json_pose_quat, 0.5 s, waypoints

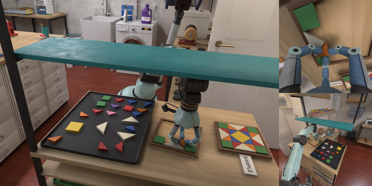R 492 -404 25, 0 -2 -100, 36 93 -2, 18, tips 0 -19 133, 13 8 132, -14 8 132. Base. Camera 776 -973 547, -59 66 -47, 73 69 4
{"arm": {"position": [0.492, -0.404, 0.025], "rotation": [0.000, 0.182, 0.983, -0.011], "gripper": 0.018, "thumb": [0.000, -0.019, 0.133], "index": [0.013, 0.008, 0.132], "middle": [-0.014, 0.008, 0.132]}, "base": [0.000, 0.000, 0.000]}

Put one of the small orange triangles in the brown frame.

{"arm": {"position": [0.496, -0.407, 0.022], "gripper": 0.004, "thumb": [0.000, -0.016, 0.131], "index": [0.010, 0.005, 0.130], "middle": [-0.011, 0.005, 0.130]}}
